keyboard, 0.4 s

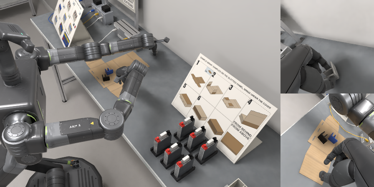R -97 985 1005, -6 99 9, -58 -11 81, 7, tips 15 31 125, 15 63 126, 6 43 74, -10 40 66, -22 39 60. L 86 1028 1330, 17 98 14, -1 14 -99, 9, tips 15 -30 124, 15 -65 125, 7 -44 74, -10 -40 66, -21 -39 60. Base. Camera 1055, 0 72 69, 100 0 0

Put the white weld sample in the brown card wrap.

R> x1 L> x9 thumb 1 -13 -5 index 2 13 -5 middle 0 0 -2 ring 0 0 -2 little 0 0 -1
